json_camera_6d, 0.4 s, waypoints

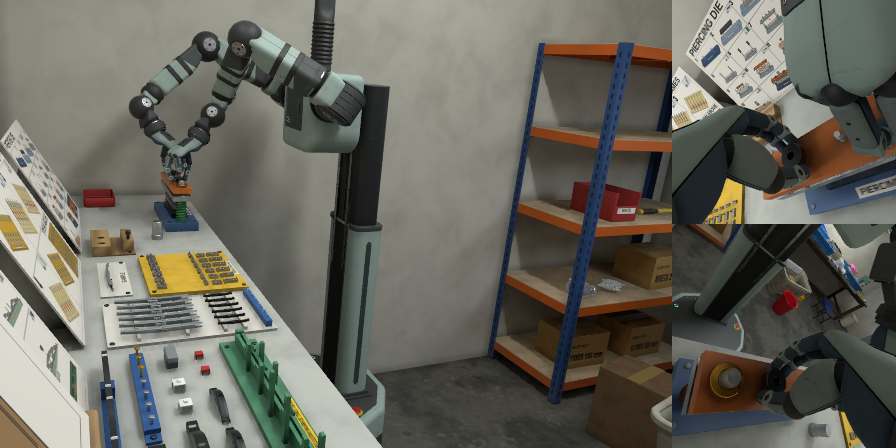R -487 -161 1714, -8 96 25, 97 13 -18, 24, tips 13 19 104, 20 56 105, 5 57 105, -9 36 47. L -446 -132 1623, -9 96 26, 74 -12 67, 24, tips 13 -21 105, 20 -57 105, 5 -58 106, -8 -37 47. Base. Camera 470, 8 -96 -26
{"right": {"position": [-0.487, -0.161, 1.714], "rotation": [0.210, -0.229, 0.950, 0.974, 0.133, -0.183], "gripper": 0.024, "thumb": [0.013, 0.019, 0.104], "index": [0.020, 0.056, 0.105], "middle": [0.005, 0.057, 0.105], "ring": [-0.009, 0.036, 0.047]}, "left": {"position": [-0.446, -0.132, 1.623], "rotation": [-0.671, -0.252, 0.698, 0.737, -0.117, 0.666], "gripper": 0.024, "thumb": [0.013, -0.021, 0.105], "index": [0.020, -0.057, 0.105], "middle": [0.005, -0.058, 0.106], "ring": [-0.008, -0.037, 0.047]}, "base": [0.000, 0.000, 0.000]}

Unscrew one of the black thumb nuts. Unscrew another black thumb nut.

{"right": {"position": [-0.487, -0.161, 1.713], "rotation": [0.753, -0.104, 0.649, 0.652, 0.249, -0.716], "gripper": 0.032, "thumb": [0.013, 0.016, 0.104], "index": [0.020, 0.060, 0.105], "middle": [0.005, 0.061, 0.105], "ring": [-0.009, 0.036, 0.047]}, "left": {"position": [-0.446, -0.133, 1.622], "rotation": [-0.093, -0.262, 0.961, 0.992, 0.056, 0.111], "gripper": 0.034, "thumb": [0.013, -0.015, 0.105], "index": [0.020, -0.063, 0.105], "middle": [0.005, -0.062, 0.106], "ring": [-0.008, -0.035, 0.050]}, "base": [0.000, 0.000, 0.000]}
